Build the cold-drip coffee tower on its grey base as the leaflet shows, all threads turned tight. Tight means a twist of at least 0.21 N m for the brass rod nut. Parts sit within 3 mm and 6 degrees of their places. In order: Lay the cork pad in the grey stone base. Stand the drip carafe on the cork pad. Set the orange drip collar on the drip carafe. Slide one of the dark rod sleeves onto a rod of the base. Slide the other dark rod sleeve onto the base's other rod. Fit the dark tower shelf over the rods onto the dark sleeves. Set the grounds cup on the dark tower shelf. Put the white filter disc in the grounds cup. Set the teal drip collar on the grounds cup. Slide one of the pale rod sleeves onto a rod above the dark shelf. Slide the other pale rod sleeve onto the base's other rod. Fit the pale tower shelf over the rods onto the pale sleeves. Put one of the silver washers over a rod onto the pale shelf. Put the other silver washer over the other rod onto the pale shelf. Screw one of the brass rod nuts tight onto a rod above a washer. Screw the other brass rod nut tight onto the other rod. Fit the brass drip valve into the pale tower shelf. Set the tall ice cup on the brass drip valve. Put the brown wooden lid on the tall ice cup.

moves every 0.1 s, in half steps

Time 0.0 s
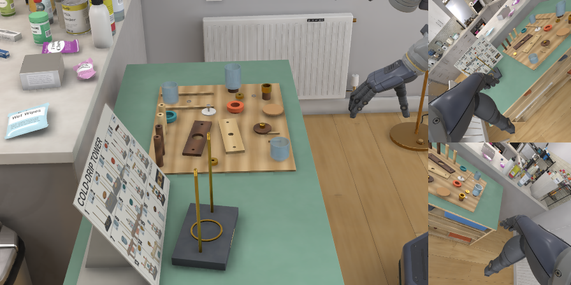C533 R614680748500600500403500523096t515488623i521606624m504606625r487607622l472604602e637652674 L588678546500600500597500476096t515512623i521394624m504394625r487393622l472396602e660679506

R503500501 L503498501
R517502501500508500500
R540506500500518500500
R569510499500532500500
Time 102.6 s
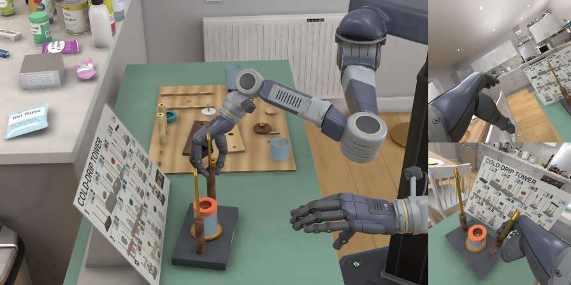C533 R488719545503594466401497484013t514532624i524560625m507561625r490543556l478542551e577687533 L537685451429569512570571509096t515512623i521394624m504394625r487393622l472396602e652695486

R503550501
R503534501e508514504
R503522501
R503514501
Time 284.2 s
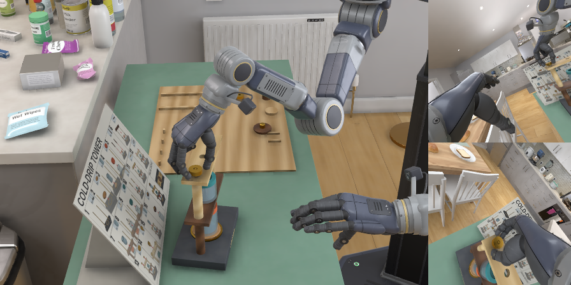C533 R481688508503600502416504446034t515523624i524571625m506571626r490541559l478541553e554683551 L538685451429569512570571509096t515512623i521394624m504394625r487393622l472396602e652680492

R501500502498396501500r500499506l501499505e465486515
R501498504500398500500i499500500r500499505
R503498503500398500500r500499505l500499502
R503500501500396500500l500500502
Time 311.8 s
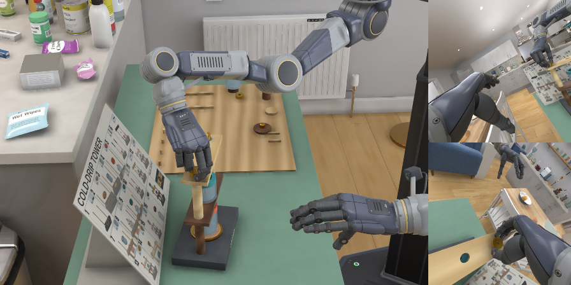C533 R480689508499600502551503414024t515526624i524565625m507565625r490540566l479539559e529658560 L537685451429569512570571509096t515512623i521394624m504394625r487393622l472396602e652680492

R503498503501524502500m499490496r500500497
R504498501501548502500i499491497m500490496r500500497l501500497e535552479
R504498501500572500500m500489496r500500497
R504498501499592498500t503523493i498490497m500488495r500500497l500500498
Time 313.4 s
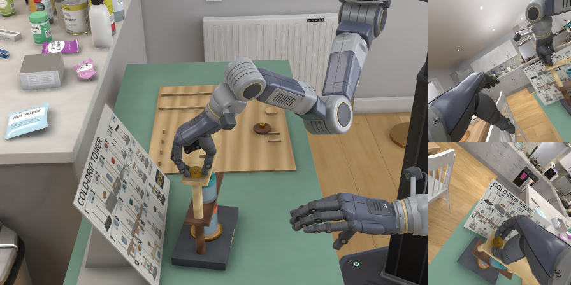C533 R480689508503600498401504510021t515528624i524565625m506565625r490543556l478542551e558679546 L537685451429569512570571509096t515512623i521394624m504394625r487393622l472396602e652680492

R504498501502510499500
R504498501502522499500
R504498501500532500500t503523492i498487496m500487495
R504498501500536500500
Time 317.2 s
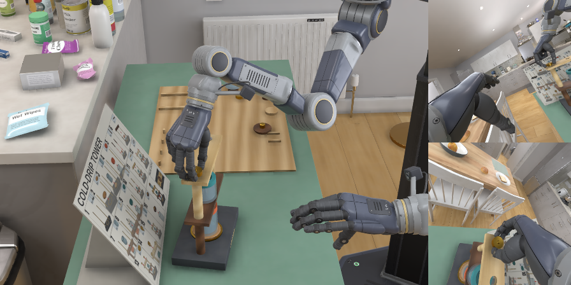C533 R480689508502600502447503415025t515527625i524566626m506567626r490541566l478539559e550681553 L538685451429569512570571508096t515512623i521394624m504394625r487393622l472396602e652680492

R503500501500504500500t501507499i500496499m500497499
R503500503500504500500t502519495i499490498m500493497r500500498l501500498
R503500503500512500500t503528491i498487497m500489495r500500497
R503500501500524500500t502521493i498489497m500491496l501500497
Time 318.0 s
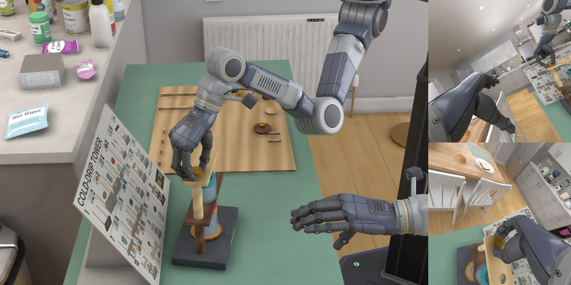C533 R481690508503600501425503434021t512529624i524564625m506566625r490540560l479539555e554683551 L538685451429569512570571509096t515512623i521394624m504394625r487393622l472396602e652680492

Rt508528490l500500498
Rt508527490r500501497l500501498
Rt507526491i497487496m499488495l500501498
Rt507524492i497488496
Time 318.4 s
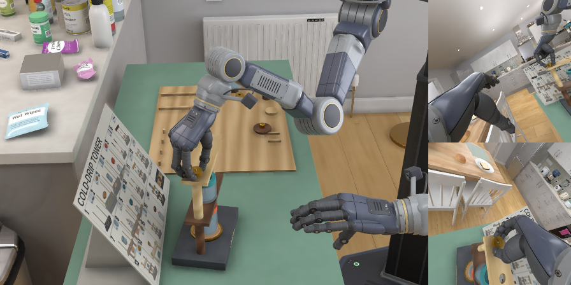C533 R481690508503600501425503434021t513529624i525563626m506566625r490541557l479540552e554683551 L538685451429569512570571508096t515512623i521394624m504394625r487393622l472396602e652680492

Rt507523492m499489495r499501499l500501499
Rt507522493i497489496m499490496l500501499
R501500502t507521493r500501499
Rr500501499l500501499
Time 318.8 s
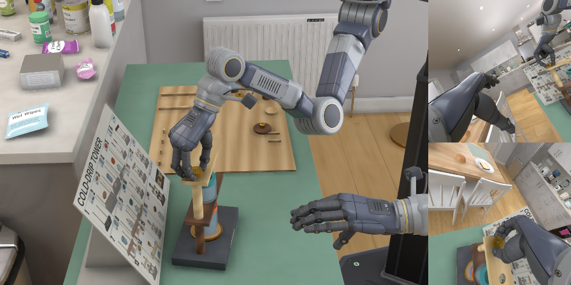C533 R480690508503600501425503434021t514529624i525564625m505565625r490542556l478541551e554683551 L538685451429569512570571509096t515512623i521394624m504394625r487393622l472396602e652680492

Rt507522493
Rt507523492i497488496
hold
hold
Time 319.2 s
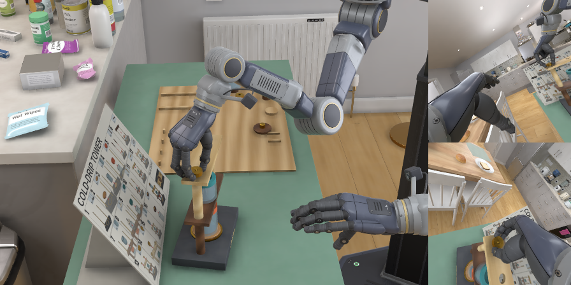C533 R480690508503600501425503434021t515529624i524564625m505565625r490543556l478542551e554683551 L538685451429569512570571509096t515512623i521394624m504394625r487393622l472396602e652680492

R501500502500512500500t506524491i498487496r500501500
R501500502500524500500m500490496
R501500502500534500500t506525491
R501500502502538499500
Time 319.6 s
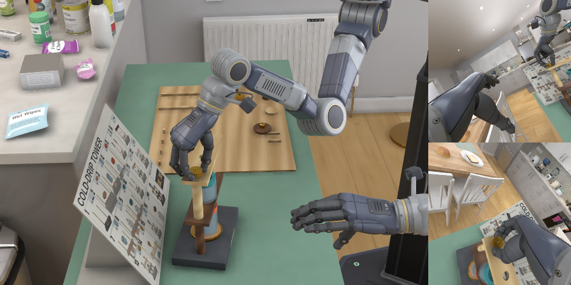C533 R480690508503600500414503449021t515529624i525564625m505565625r490543556l478542551e555683551 L538685451429569512570571509096t515512623i521394624m504394625r487393622l472396602e652680492

R501498502502524499500i497486495
R501498502500508500500
hold
hold
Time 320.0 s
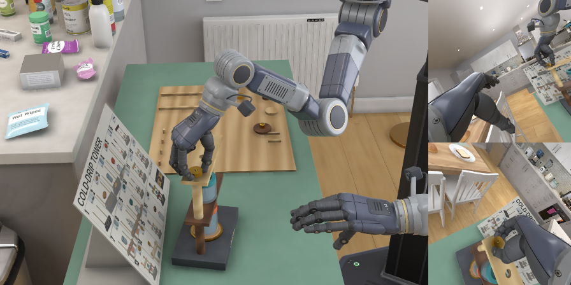C533 R480690508503600500411503455021t515529624i525564625m505565625r490543556l478542551e556683550 L538685451429569512570571508096t515512623i521394624m504394625r487393622l472396602e652680492

R501500504500512500500
R501500502500524500500
R501498502502534499500
R501498502502536499500
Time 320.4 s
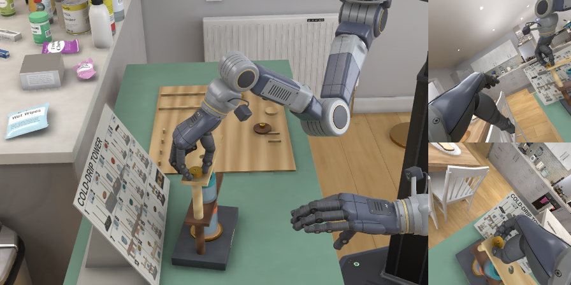C533 R480690508504600500404504473021t515529624i525564625m505565625r490543556l478542551e557683549 L538685451429569512570571509096t515512623i521394624m504394625r487393622l472396602e652680492

R501500504500524500500
hold
hold
R501498504500512500500
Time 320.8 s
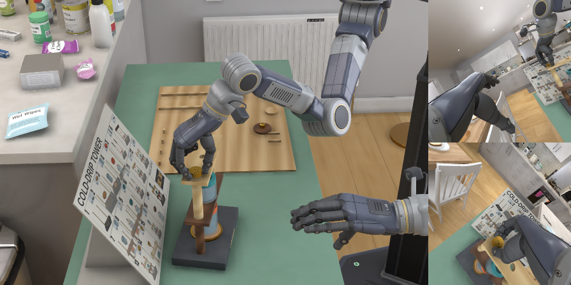C533 R480690508504600500402503481021t515529624i525564625m505565625r490543556l478542551e558682549 L538685451429569512570571509096t515512623i521394624m504394625r487393622l472396602e652680492

R501498504500524500500
R501500504500534500500
R501498504500538500500
R501498504502526499500
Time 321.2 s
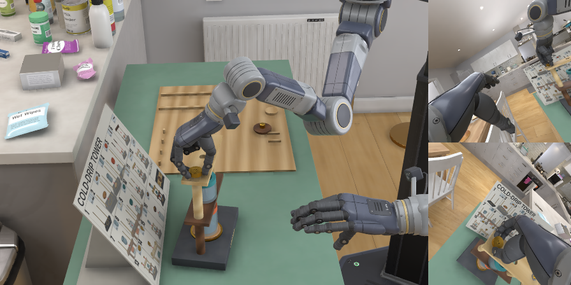C533 R480690508503600499400503505021t514529624i525564625m505565625r490543556l478542551e558681547 L538685451429569512570571509096t515512623i521394624m504394625r487393622l472396602e652680492

hold
R501498504500502500500
hold
hold
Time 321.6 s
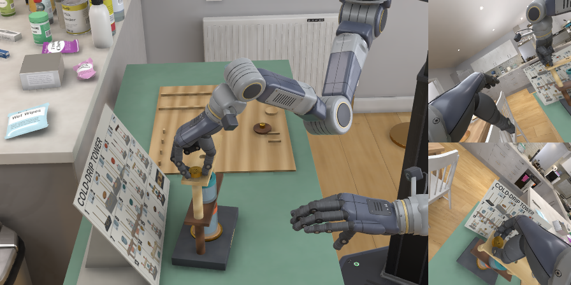C533 R480690508503600499400503506021t515529624i525564625m505565625r490543556l478542551e558680547 L538685451429569512570571509096t515512623i521394624m504394625r487393622l472396602e652680492

R501500504500520500500
R501498504500536500500
R501498504500526500500
hold
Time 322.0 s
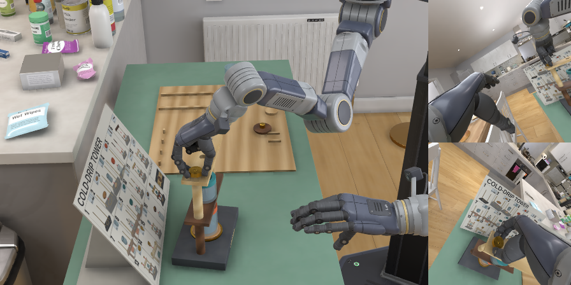C533 R480690508503600499403503523021t514529624i525563625m505565625r490543556l478542551e558678545 L538685450429569512570571509096t515512623i521394624m504394625r487393622l472396602e652680492

hold
hold
R501498504499520498500t508526491i496485495m501490496
R501498504499538498500
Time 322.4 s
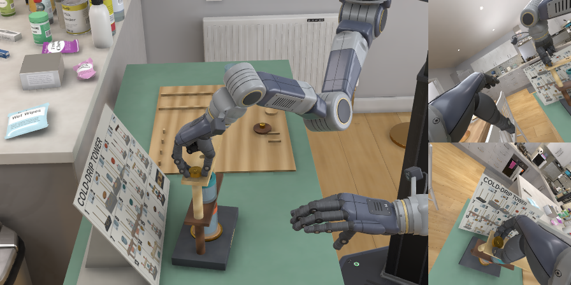C533 R480690508503600498405504532021t514529624i525564625m506566625r490543556l478542551e557676545 L538685451429569512570571509096t515512623i521394624m504394625r487393622l472396602e652680492

R501500504500528500500
hold
hold
hold
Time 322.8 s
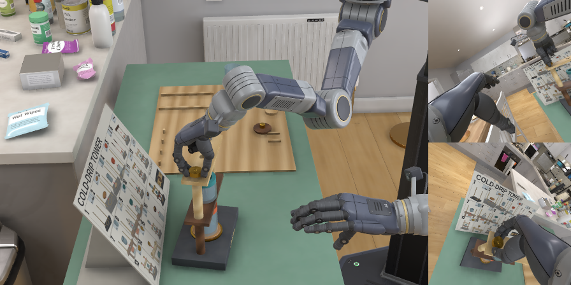C533 R480690508503600498408504540021t515528624i524564625m507565625r490543556l478542551e557674544 L538685451429569512570571509096t515512623i521394624m504394625r487393622l472396602e652680492

hold
R501498504500514500500t508525491i497486495m499491497
R501498504500526500500
R501498504500520500500
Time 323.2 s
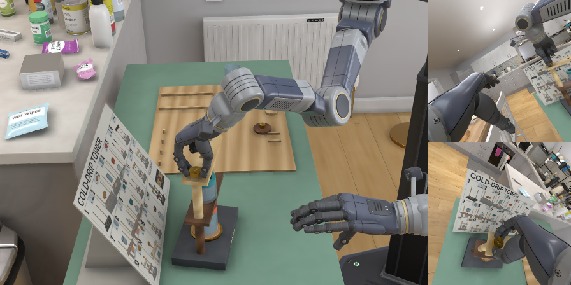C533 R480690508503600498413504549021t514528624i524564625m506566625r490543556l478542551e556672543 L538685451429569512570571509096t515512623i521394624m504394625r487393622l472396602e652680492

hold
hold
R502498506499516498500
R502498506499526498500
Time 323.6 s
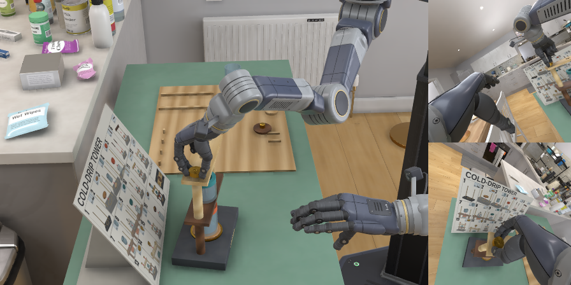C533 R480690507503600497417504556020t519529624i524563625m506566625r490543556l478542551e555670543 L538685451429569512570571509096t515512623i521394624m504394625r487393622l472396602e652680492

R504500507502520499500
Rt502525491m500488496
hold
Rt501526491
hold
Rt501525491
Rt500519494i498490497m499491497
Rt500507498i499497499m500497499
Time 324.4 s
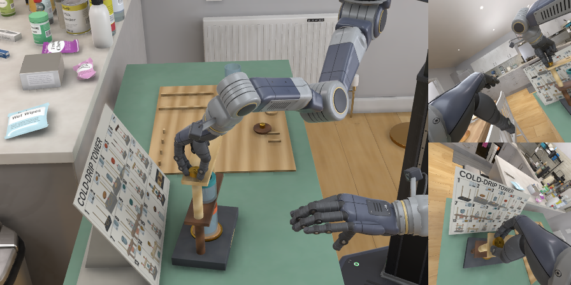C533 R480690507502600498420503560020t519529624i524563625m506566625r490543556l478542551e554668542 L537685450429569512570571509096t515512623i521394624m504394625r487393622l472396602e652681492

Rt500499500i500501500m500501500
Rt500498500i500502500m500502500
Rt500498500i500502500m500503500
Rt499497500i500503500m500505500
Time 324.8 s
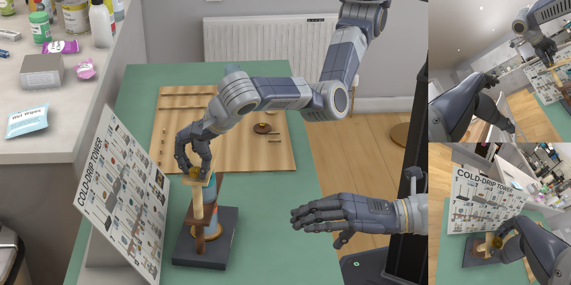C533 R480690509503600498421503561027t520525625i524566625m507569625r490543556l478542551e554668543 L538685451429569512570571508096t515512623i521394624m504394625r487393622l472396602e652680492

Rt497492500i500510500m500509500r500498503l500498504
Rt495491499m500509500r500499503l500499503
Rt496495500i500507500m500507500r500498506l501498506
Rt498499500i499504500m500505500r500499504l501500503
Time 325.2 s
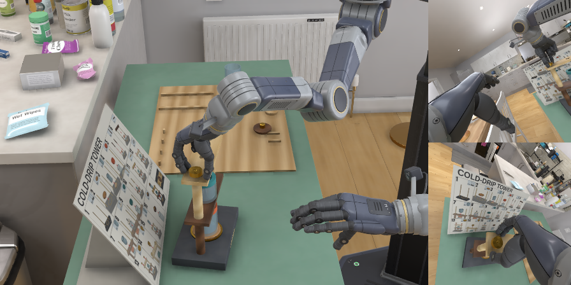C533 R480690508503600498421503561044t516517624i524575625m507577625r490541561l478540556e554668543 L538685451429569512570571509096t515512623i521394624m504394625r487393622l472396602e652680492

R501496502l500500503
R501480502i500501500m499502500r500500502l500500502
R501460504i500499500m500498500r500500502
R498446515498504501500m500496500r500500502
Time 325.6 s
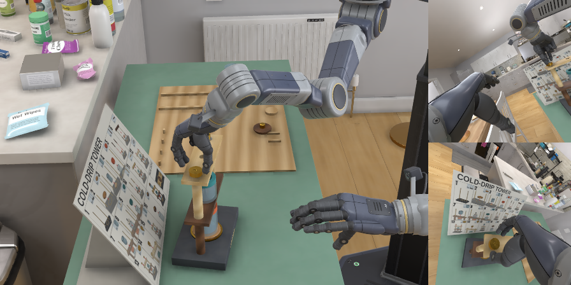C533 R480684509503600498421504561045t515518625i523576625m506578625r490541564l478540558e554666542 L537685451429569512570571509096t515512623i521394624m504394625r487393622l472396602e652680492

R496448533498508501500r500500502l500500501
R486474563500516500500e489498505
R478506591500522500500
R473520603500526500500r500499501l501499501
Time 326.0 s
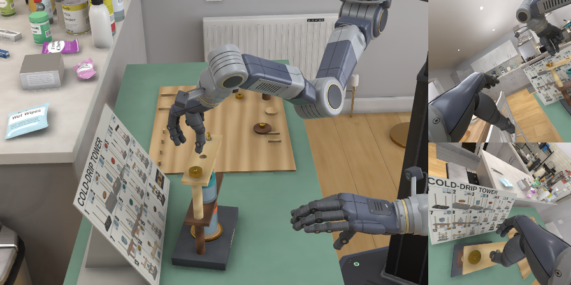C533 R476681524502600496430504571043t515518625i523576625m506576625r490541565l478540559e551667544 L538685451429569512570571509096t515512623i521394624m504394625r487393622l472396602e652680492

R472522605502526499500
R473522603502526499500
R475520602500528500500e482518522
R475518602500528500500e484510517
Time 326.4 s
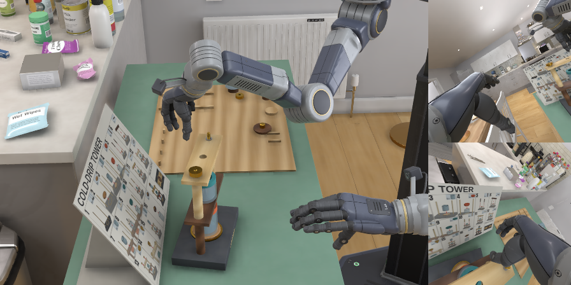C533 R470686546502600496446504584043t515518625i523576625m506576625r490540566l479539560e547673550 L537685451429569512570571508096t515512623i521394624m504394625r487393622l472396602e652680492

R473520603502526499500e477508522
R473520603503526501500
R473520603503526501500
R473520603502526499500
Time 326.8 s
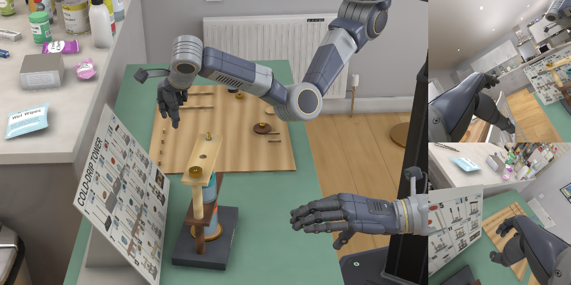C533 R463691569501600497464503593043t515518625i523576625m506576625r490540566l479539560e542676556 L537685451429569512570571509096t515512623i521394624m504394625r487393622l472396602e652680492

R475520602500526500500
R477520601500526500500
R480520603503526501500
R484520603503528501500
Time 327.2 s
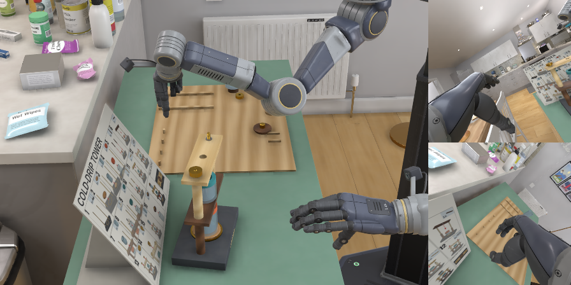C533 R458696591501600497484503599043t515518625i523576625m506576625r490540566l479539560e534677565 L537685451429569512570571508096t515512623i521394624m504394625r487393622l472396602e652680492

R488522604500528500500
R495520604500528500500
R501520604501528502500
R509522604503530501500
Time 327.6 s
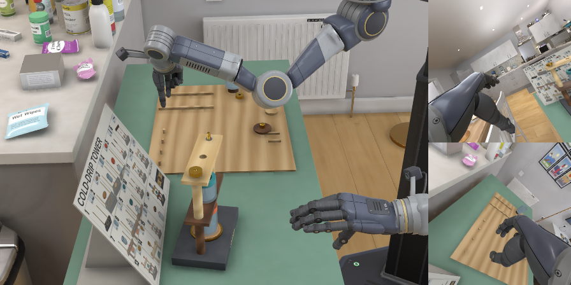C533 R456701614500600497506503600043t515518625i523576625m506576625r490540566l479539560e528677575 L537685451429569512570571508096t515512623i521394624m504394625r487393622l472396602e652680492

R518522603502530499500
R523522602500528500500e485502538
R529522600500528500500
R537520598502530499500
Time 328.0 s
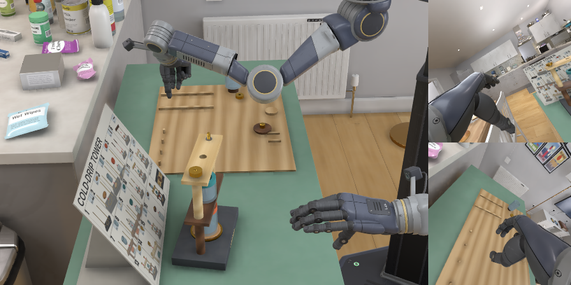C533 R461706637500600497528502596043t515518625i523576625m506576625r490540566l479539560e524678584 L537685451429569512570571508096t515512623i521394624m504394625r487393622l472396602e652680492

R545520597502530499500
R550522593502528499500
R556520592503528501500
R561520588501528502500
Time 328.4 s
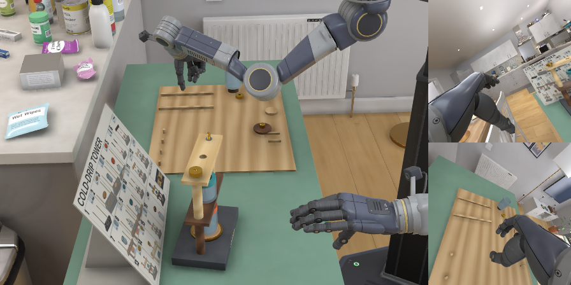C533 R472711657499600499548502588043t515518625i523576625m506576625r490540566l479539560e524681594 L537685451429569512570571508096t515512623i521394624m504394625r487393622l472396602e652680492

R564520585500528500500
R567520582501526497500
R569520581502526499500e504508534
R569520581500526500500
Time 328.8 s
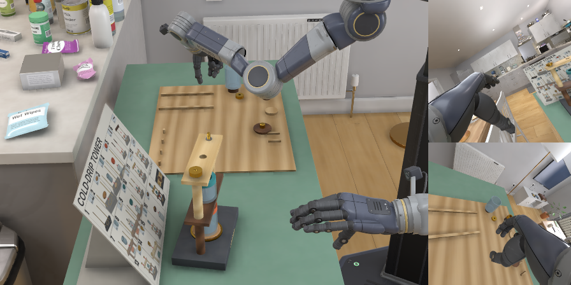C533 R486716675499600499565501576043t515518625i523576625m506576625r490540566l479539560e525684602 L537685451429569512570571508096t515512623i521394624m504394625r487393622l472396602e652680492

R569520581500526500500
R571520581502526499500
R569520579502526499500
R566530578500528500500
